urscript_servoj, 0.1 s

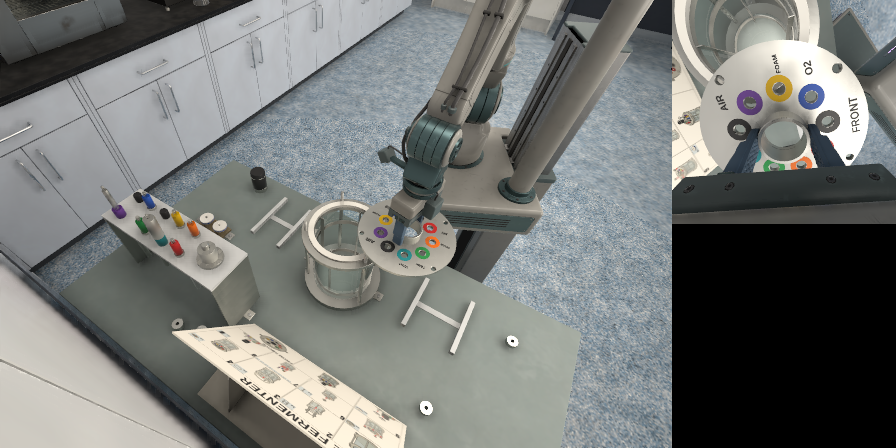R joints -80 14 -16 128 7 38 97, 212 342 285, -1 0 -100, -62 -79 0, 57. Torso joints 591. Base. Camera 338 800 840, 3 -64 -77, -100 -9 3
servoj([-1.3995, 0.2502, -0.2780, 2.2351, 0.1192, 0.6710, 1.7006])
rq_move(123)
set_torso([0.591])
set_base([0.000, 0.000, 0.0000])

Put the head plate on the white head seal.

servoj([-1.2775, 0.2568, -0.3080, 2.2033, 0.1261, 0.6973, 1.5510])
rq_move(147)
set_base([0.000, 0.000, -0.0002])
